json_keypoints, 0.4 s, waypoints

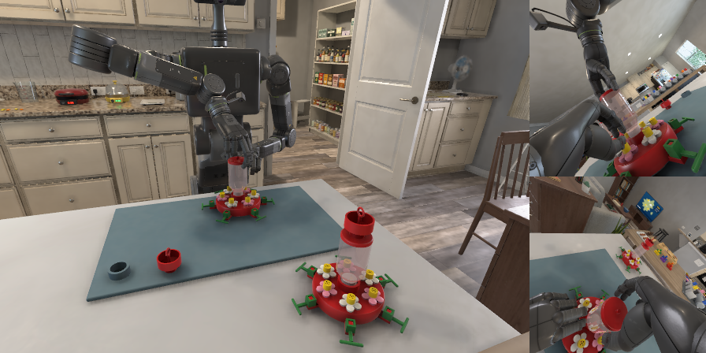R 378 -25 173, 0 -1 -100, 90 43 -1, 67, tips 15 6 124, 24 87 125, 6 88 125, -10 40 65, -21 39 59. L 340 5 81, 79 -24 -56, -54 16 -83, 2, tips 15 -39 123, 24 -56 125, 6 -56 125, -10 -40 66, -21 -39 59. Base. Camera 1160 -195 462, -87 29 -39, 31 95 2
{"right": {"points": [378.4, -24.3, 293.3, 339.1, -43.8, 173.5, 417.1, -6.3, 173.1], "thumb": [14.7, 5.9, 124.4], "index": [24.0, 87.2, 125.5], "middle": [5.9, 87.8, 125.2], "ring": [-10.0, 40.0, 65.1], "little": [-21.2, 38.9, 58.7]}, "left": {"points": [244.9, 34.0, 148.9, 333.6, 6.4, 72.2, 345.5, 2.8, 90.4], "thumb": [15.1, -39.4, 123.0], "index": [23.8, -56.4, 125.4], "middle": [6.0, -56.5, 125.4], "ring": [-10.2, -40.1, 65.7], "little": [-21.3, -39.0, 59.5]}, "base": [0.0, 0.0, 0.000]}

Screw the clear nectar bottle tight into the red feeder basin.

{"right": {"points": [379.6, -25.2, 294.1, 359.8, -64.1, 174.3, 398.2, 13.4, 174.0], "thumb": [14.5, 6.3, 124.4], "index": [23.9, 88.1, 125.5], "middle": [5.9, 87.6, 125.1], "ring": [-10.0, 40.1, 65.9], "little": [-20.8, 38.8, 59.3]}, "left": {"points": [245.2, 33.7, 141.2, 324.3, 9.3, 50.3, 353.6, 0.3, 93.8], "thumb": [12.8, -8.5, 126.7], "index": [23.9, -55.8, 125.5], "middle": [6.0, -56.6, 125.4], "ring": [-10.3, -40.2, 65.0], "little": [-21.1, -38.8, 58.6]}, "base": [-0.7, -0.6, -0.001]}
